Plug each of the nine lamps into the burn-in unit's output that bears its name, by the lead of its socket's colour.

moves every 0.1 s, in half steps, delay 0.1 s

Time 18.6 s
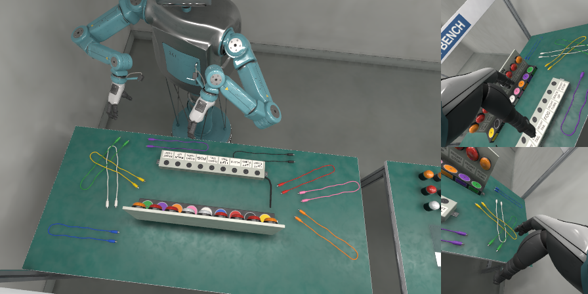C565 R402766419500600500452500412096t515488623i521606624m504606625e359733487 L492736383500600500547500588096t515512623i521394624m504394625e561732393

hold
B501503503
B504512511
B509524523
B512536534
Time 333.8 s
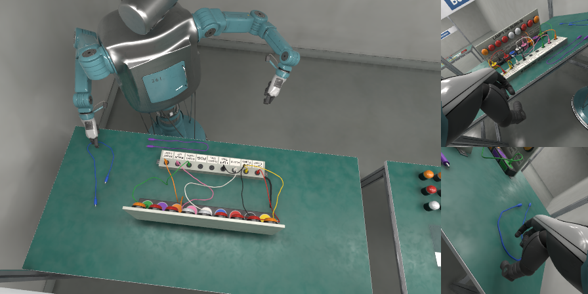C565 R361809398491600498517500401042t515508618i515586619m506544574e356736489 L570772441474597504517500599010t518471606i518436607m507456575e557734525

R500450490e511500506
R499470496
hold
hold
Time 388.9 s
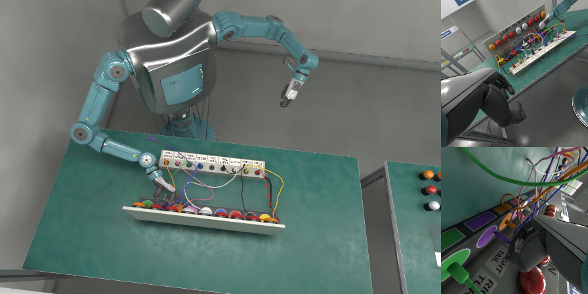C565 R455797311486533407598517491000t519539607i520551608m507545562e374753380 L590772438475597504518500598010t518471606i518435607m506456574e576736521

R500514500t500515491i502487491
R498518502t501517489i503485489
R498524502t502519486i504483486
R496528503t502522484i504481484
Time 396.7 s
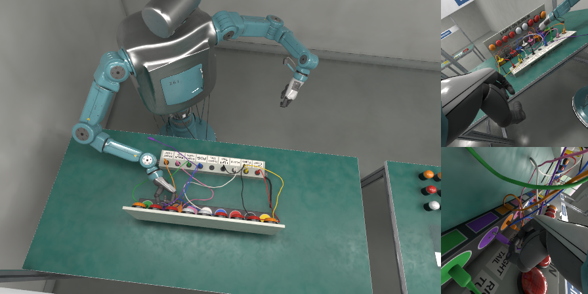C565 R455798311486531406598517491000t519539608i519552609m506544567e375755381 L590772438475597504518500598010t518471606i518435607m506456574e576736521

R500496500
R500488500t500508495i502493495
R496482501i502492495
R490482502t499509495m500500499
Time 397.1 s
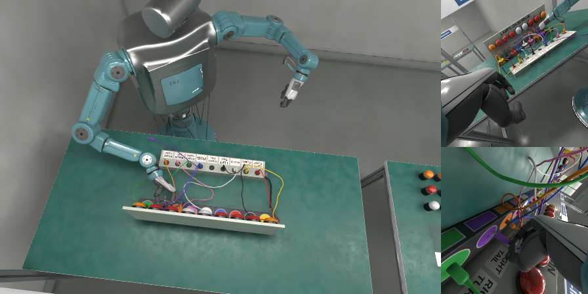C565 R455796311486531406598517491000t520539608i522552609m506544568e374754381 L590772438475597504518500598010t518471606i518435607m506456574e576736521

R486488500t498506496i498494496
R484494501i496495497m501500500
R488496500t498507496i497494496m500500501
R492498499t499506497i500495497
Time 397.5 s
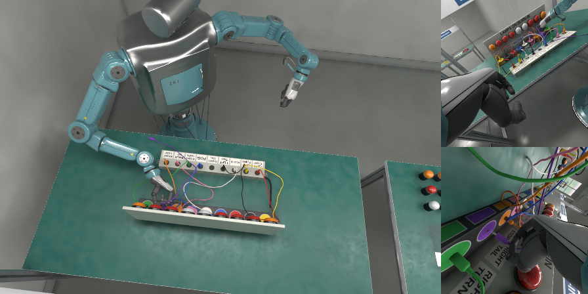C565 R452794311486531406598517491000t518539608i519552608m507544568e371752381 L590772438475597504518500598010t518471606i518435607m506456574e576736521

Rt500507496i501494496
hold
R500498500t500508496i501493496
Rt500508495m500500499
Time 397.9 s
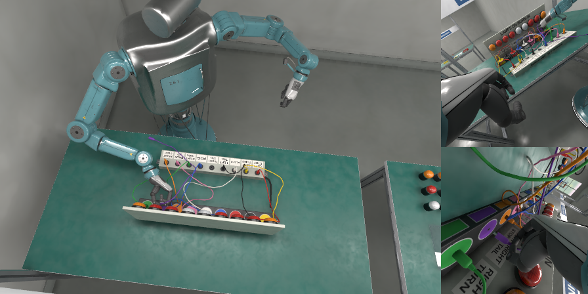C565 R452794311486531406598517491000t518539608i519552608m506544568e371752381 L590772438475597504518500598010t518471606i518435607m506456574e576736521

Rt501509495i502492495
Ri502491495
Rt501510494m500501499
Rt501511494i502490494
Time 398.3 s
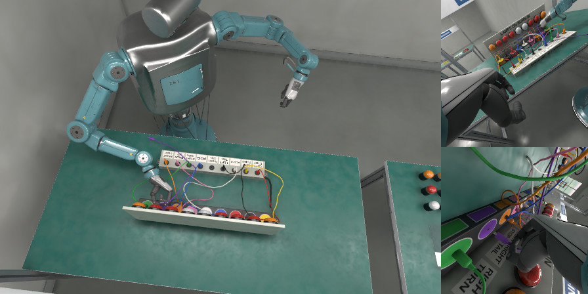C565 R452794311486531406598517491000t518539608i519552608m506544567e371751381 L590772438475597504518500598010t518471606i518435607m506456574e576736521

Rt501511493m500500498
R500502500t501512493i502490493m500500498
R498506498495500493500i502489493
R497510496490500488500t501513492i502489492
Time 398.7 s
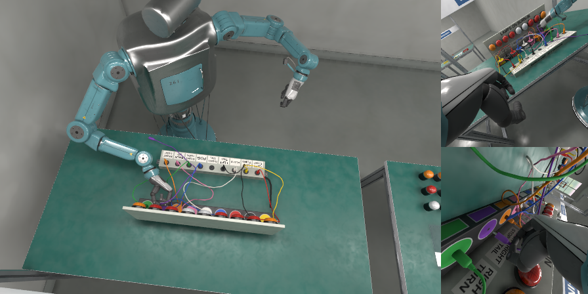C565 R452794311486530406598515490000t518539608i520552609m506544565e371752382 L590772438475597504518500598010t518471606i518435607m506456574e576736521

R495514497487502484500t500510494i501491494
R495512497487502486500
R498514498492500491500t500509495i501492495
R500512500t499507496i499493496m500500501
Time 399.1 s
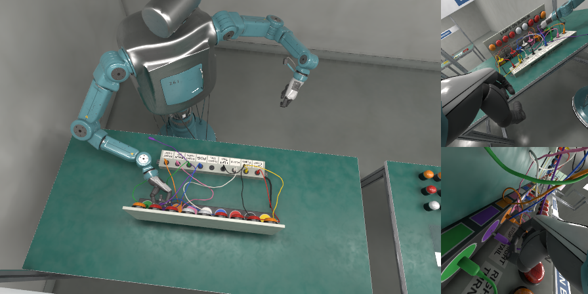C565 R451797310488524404599505489000t519539608i521552609m506544565e371757387 L590772438475597504518500598010t518471606i518435607m506456574e576736521

R500510500m500500502
R500510500t499506497i500495497m500500503
R500512502
R499516506m500500502
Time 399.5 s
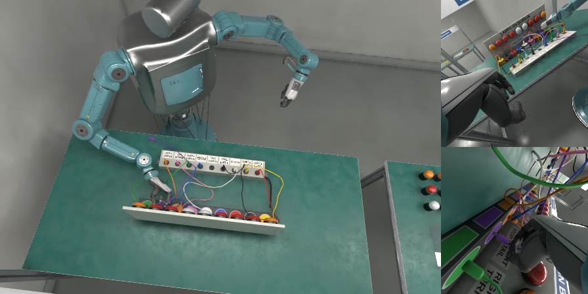C565 R451798310489523403599505489000t518539608i519552609m506544567e372759388 L590772438475597504518500598010t518471606i518435607m506456574e576736521

R499520506i501494496m500500502
R499524506
R499524504t503507496e504504501
R497526505i501492496
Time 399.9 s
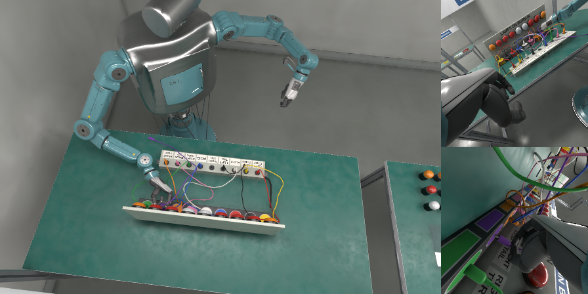C565 R452800310489523403599504489000t513539608i520553609m506544569e373760388 L590772438475597504518500598010t518471606i518435607m506456574e576736521

R495526505t505508495i501492495
R495530507i501491495
Rt506509494i501490494
Rt507510494
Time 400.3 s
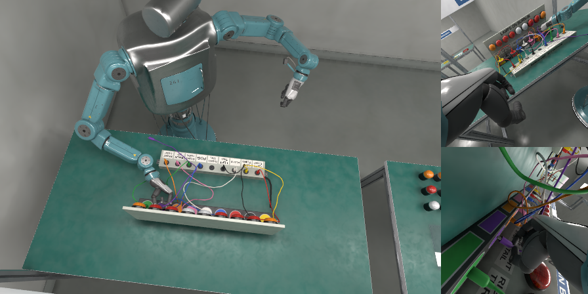C565 R452801310489523403599504489000t511538608i520553609m506544569e374760388 L590772438475597504518500598010t518471606i518435607m506456574e576736521

hold
Rt507511494i502489493
hold
Rt506512493i502489492m500500499
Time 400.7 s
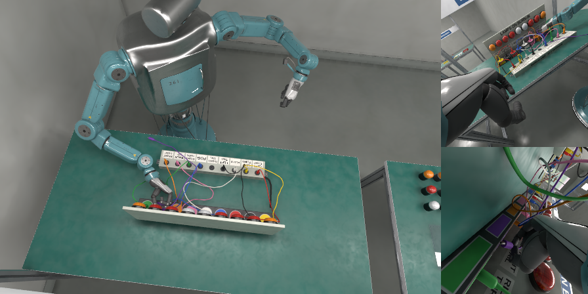C565 R451804311488524404599505489000t512539607i519552609m507544569e373761389 L589772438475597504518500598010t518471606i518435607m506456574e576736521

hold
Rt507513493i503488492
Ri502487491m500500499
R500498500t507514492m500500498
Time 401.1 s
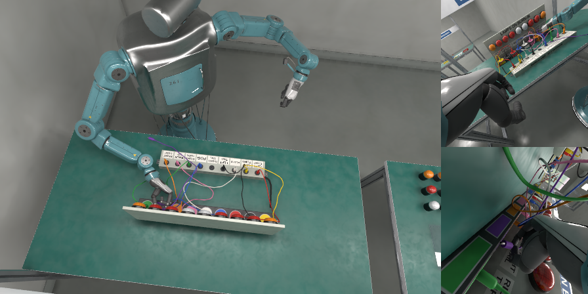C565 R451804311488524404599505489000t512539607i519552609m507544568e373760389 L590772438475597504518500598010t518471606i518435607m506456574e576736521

R500494500i503487490m500500497
R500490498m500500497
R499482496i502487491m500500497
R499476496
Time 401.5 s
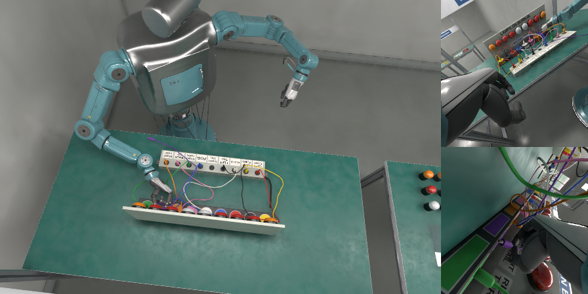C565 R451802311489524404599505489000t513539607i519552609m507544565e373760388 L590772438475597504518500598010t518471606i518435607m506456574e576736521

R499472494m500501498
R499474494
R499476492
R499480492
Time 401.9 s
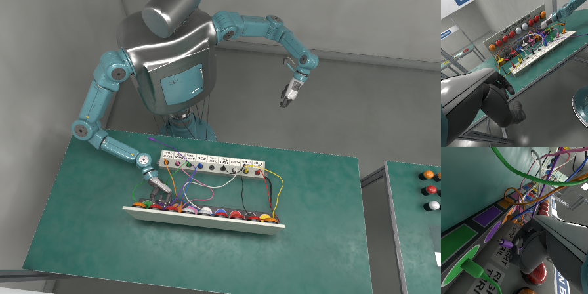C565 R451796309488524404599505489000t513539607i519552609m507545563e371757386 L590772438475597504518500598010t518471606i518435607m506456574e576736521

R501486494
R502490498
R500494500
hold
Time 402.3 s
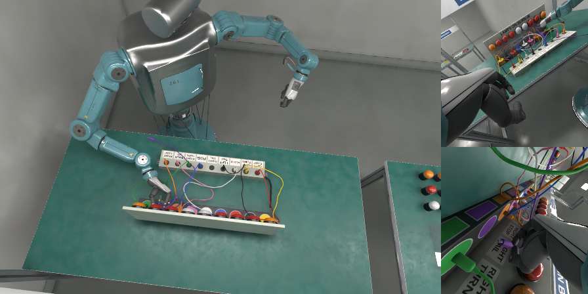C565 R451794309489524404599505489000t513539607i519552609m507545563e371756386 L590772438475597504518500598010t518471606i518435607m506456574e576736521

hold
hold
hold
hold
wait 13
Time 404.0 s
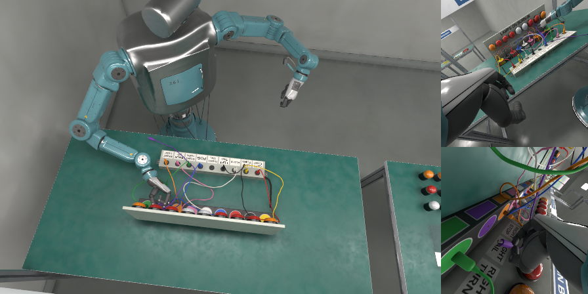C565 R451794309488524404599505489000t513539607i519552609m507545563e371756386 L590772438475597504518500598010t518471606i518435607m506456574e576736521

hold
hold
hold
hold
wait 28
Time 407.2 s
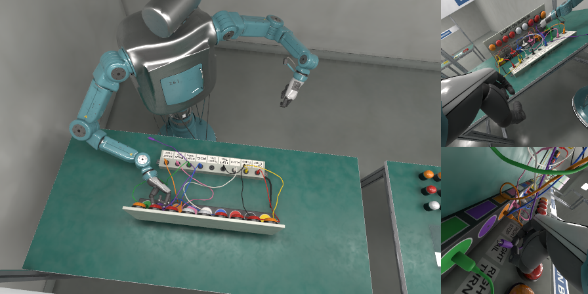C565 R451794309488524404599505489000t513539607i519552609m507545563e371756386 L590772438475597504518500598010t518471606i518435607m506456574e576736521

hold
hold
hold
hold
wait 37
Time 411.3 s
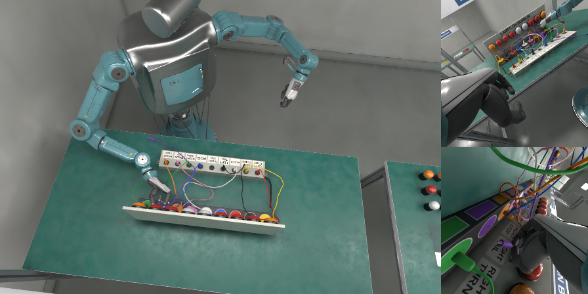C565 R451794309488524404599505489000t513539607i519552609m507545563e371756386 L590772438475597504518500598010t518471606i518435607m506456574e576736521

hold
hold
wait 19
Re503516516
Re508534537
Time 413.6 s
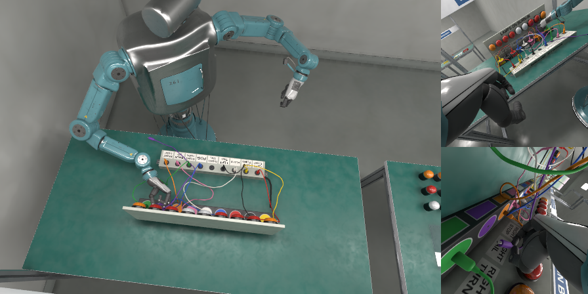C565 R451794308488524404599505489000t513539607i519552609m507545563e371757387 L590772438475597504518500598010t518471606i518435607m506456574e576736521

Re515546550
Re519546552
Rt507515491i503486490e525546551
Rt506514492i502487491e529542550
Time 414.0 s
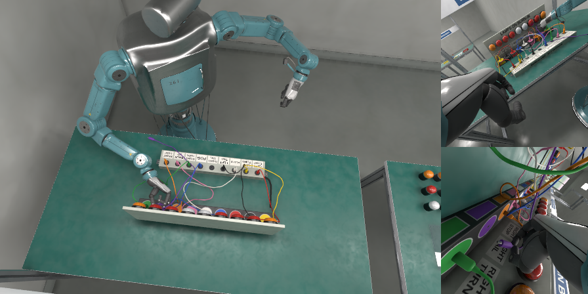C565 R451794309489524404599505489000t513539607i519552609m507545563e374766397 L590772438475597504518500598010t518471606i518435607m506456574e576736521

Re530538548
Re534534543
Re533530539
Re534526535
